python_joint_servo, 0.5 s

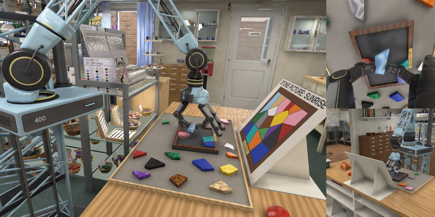R joints -54 33 -22 114 20 35 12, 549 345 59, 2 0 -100, 100 9 3, 22, tips 0 -24 158, 30 118 163, 0 21 160, -30 113 166. Torso joints 527. Camera 797 -408 383, -44 85 -30, 88 47 4
arm.servo_j([-0.935, 0.580, -0.392, 1.994, 0.354, 0.610, 0.218])
arm.gripper.move(0.022)
arm.move_thumb(0.000, -0.024, 0.158)
arm.move_index(0.030, 0.118, 0.163)
arm.move_middle(0.000, 0.021, 0.160)
arm.move_ring(-0.030, 0.113, 0.166)
torso.move(0.527)

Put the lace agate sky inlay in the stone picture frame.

arm.servo_j([-1.021, 0.593, -0.588, 2.062, 0.516, 0.622, 0.740])
arm.gripper.move(0.018)
arm.move_thumb(0.000, -0.022, 0.157)
arm.move_middle(0.000, 0.020, 0.159)
